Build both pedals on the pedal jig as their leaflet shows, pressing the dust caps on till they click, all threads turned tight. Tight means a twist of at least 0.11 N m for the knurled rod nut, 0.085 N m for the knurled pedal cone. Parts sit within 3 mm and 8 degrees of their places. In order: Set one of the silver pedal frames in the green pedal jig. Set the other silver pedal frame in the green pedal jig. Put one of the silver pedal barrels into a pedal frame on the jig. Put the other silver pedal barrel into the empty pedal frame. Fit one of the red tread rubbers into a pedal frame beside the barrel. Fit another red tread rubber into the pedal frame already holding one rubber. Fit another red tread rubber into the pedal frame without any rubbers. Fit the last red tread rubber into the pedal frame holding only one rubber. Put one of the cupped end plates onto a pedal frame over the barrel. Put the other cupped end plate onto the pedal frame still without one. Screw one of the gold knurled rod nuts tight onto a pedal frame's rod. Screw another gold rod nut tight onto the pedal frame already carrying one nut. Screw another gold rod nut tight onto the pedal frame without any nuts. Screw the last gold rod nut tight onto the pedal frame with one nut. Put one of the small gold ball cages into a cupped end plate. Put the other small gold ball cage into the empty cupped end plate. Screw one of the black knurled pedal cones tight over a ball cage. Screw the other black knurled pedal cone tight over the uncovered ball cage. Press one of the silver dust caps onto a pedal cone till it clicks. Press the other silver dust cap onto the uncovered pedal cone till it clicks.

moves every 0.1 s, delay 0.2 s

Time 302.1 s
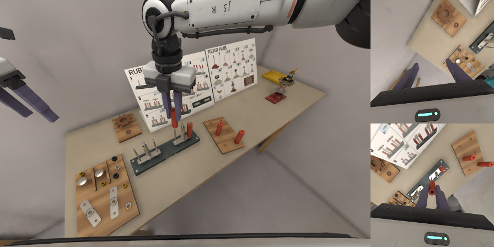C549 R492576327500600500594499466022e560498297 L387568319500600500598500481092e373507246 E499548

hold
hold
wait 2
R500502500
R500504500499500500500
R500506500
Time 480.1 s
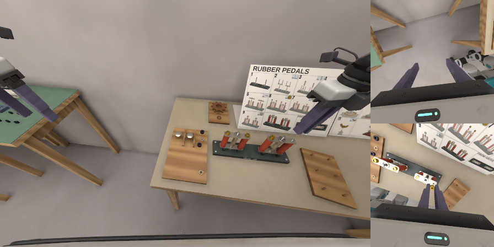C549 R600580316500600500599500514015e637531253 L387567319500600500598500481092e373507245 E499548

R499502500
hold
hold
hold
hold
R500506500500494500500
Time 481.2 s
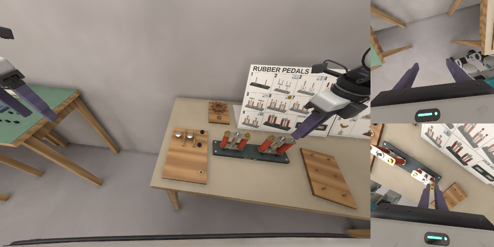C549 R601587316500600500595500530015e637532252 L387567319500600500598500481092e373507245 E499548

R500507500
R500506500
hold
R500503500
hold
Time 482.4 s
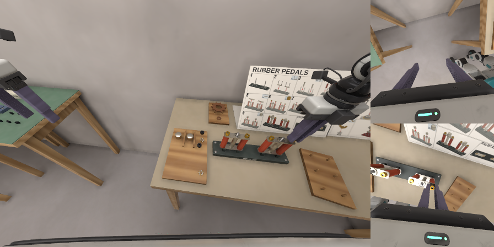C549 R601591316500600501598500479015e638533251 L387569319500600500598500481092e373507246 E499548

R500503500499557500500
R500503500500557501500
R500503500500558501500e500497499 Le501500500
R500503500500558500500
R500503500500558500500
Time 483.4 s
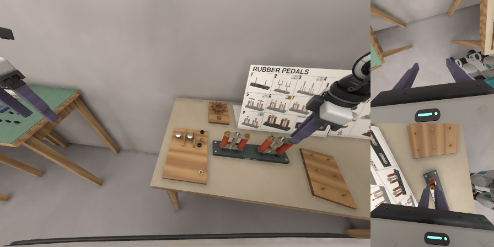C549 R601591316501600500434501425015e638532251 L387568319500600500598500481092e373506245 E499548

R500503500500558500500e500497500 Le500501500
R500503500500558500500
R500503500500558500500
R500503500500558500500
R500503500500557500500
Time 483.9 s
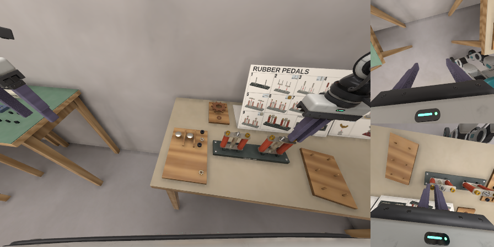C549 R601590316500600500406500535015e638532251 L387568319500600500598500481092e373506245 E499548

R500503500500557500500
R500503500500558500500
R500503500500558501500
R500503500500558501500e500497500 Le500500500
R500503500499557500500
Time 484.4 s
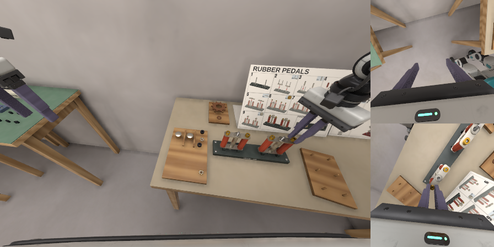C549 R601591316500600500489500599015e638532251 L387568319500600500598500481092e373506245 E499548

R500503500499550500500
R500503500500541500500
R500503500500524500500
hold
R500503500500502501500
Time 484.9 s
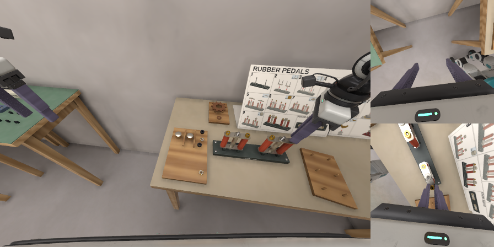C549 R601591316500600500571499571015e638532251 L387568319500600500598500481092e373506245 E499548

hold
hold
R500501500499500500510
R500500500499500500508
hold
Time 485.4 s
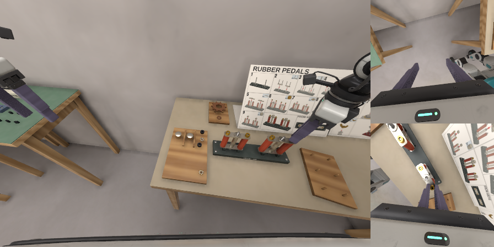C549 R601591316500600501573500568015e638532251 L387568319500600500598500481092e373506245 E499548

R500499500500498500500
R500499500500484500500
R500500500500468500500
R500500500500457500500
R500500500500450500500
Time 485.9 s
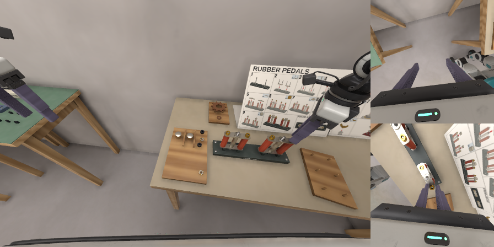C549 R601590316500600500560500580023e638532251 L387568319500600500598500481092e373506245 E499548

R500500500500447500500
R500500500500447500500
R500500500500446500500e500498498
R500500500501446500500
R500500500501447500500
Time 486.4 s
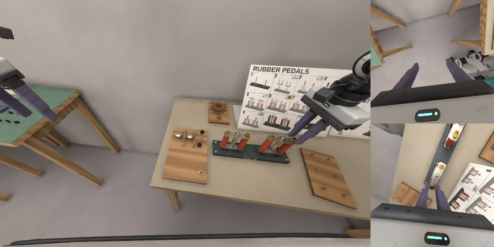C549 R601590316500600499478501597023e638532252 L387568319500600500598500481092e373506245 E499548

R500500500500447500500
R500499500500446500500
R500500500500446500500
R500500500500447500500
R500500500500447500500e500497500 Le501500500
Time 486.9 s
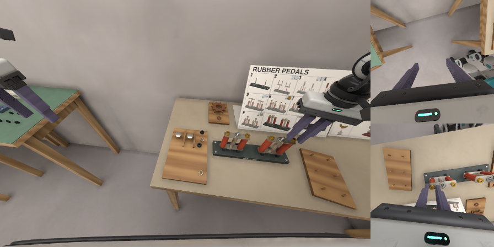C549 R601591316500600500405500530023e638533251 L387568319500600500598500481092e373507245 E499548

R500500500500446500500
R500500500500446500500
R500501500500447500500
R500500500500447500500
R500500500500446500500
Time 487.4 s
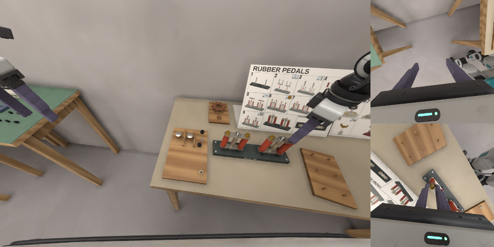C549 R601590316500600500425500434023e638532251 L387567319500600500598500481092e373506245 E499548

R500500500500446500500
R500500500500447500500
R500500500500447500500e499498500
R500500500500446500500 Le499503500
R500500500500446500500
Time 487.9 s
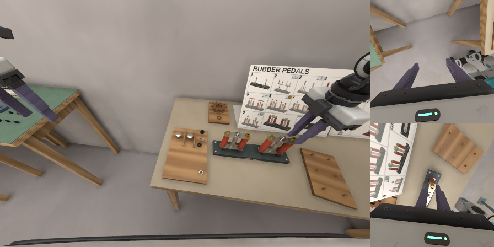C549 R601590316500600500518500402023e638533251 L387567319500600500598500481092e373506245 E499548

R500500500500446500500e499499500
R500500500500447500500
R501500500500447499500
R501500500500447499500
R500500500500453500500
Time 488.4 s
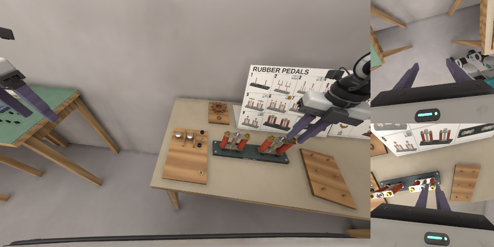C549 R601591316499600500594501466023e638533251 L387568319500600500598500481092e373507245 E499548

R499500500500462500500
R500500500500478500500
hold
R500500500
hold
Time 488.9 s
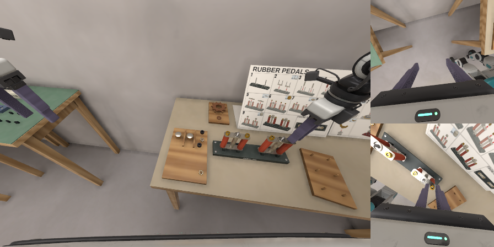C549 R601591316500600500591500541023e638533251 L387568319500600500598500481092e373507245 E499548

R500500500500500500477
hold
hold
hold
hold
hold
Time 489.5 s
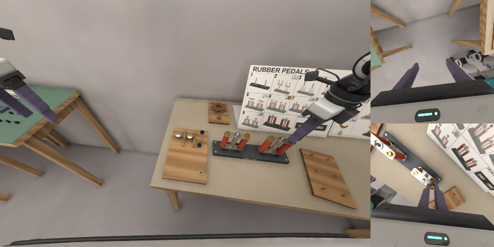C549 R601591316500600500591500541015e638533251 L387568319500600500598500481092e373507245 E499548

R500500500500503500500
R500501500500516500500
R500501500500531500500
R500502500500543500500e500497499 Le501500500
R500503500500551500500
R500503500500553500500
